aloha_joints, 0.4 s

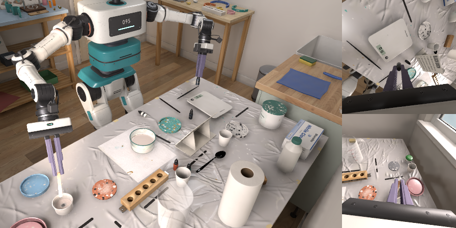R joints 64 68 -53 64 -117 55 12, 629 -648 193, 63 -26 -73, -30 -95 8, 9. L joints 65 62 -56 112 -93 80 -68, 482 225 185, 25 -34 -90, 86 -34 37, 14. Torso joints 338. Base. Camera 1276 -854 903, -54 60 -60, 70 71 8
[1.136, 1.085, -0.979, 1.952, -1.619, 1.394, -1.195, 0.11, 1.112, 1.181, -0.928, 1.116, -2.034, 0.967, 0.202, 0.07, 0.338, 0.000, 0.000, 0.000]

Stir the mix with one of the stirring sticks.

[1.136, 1.085, -0.979, 1.953, -1.618, 1.394, -1.195, 0.08, 1.098, 1.180, -0.925, 1.109, -2.035, 0.943, 0.227, 0.05, 0.338, 0.000, 0.000, 0.000]
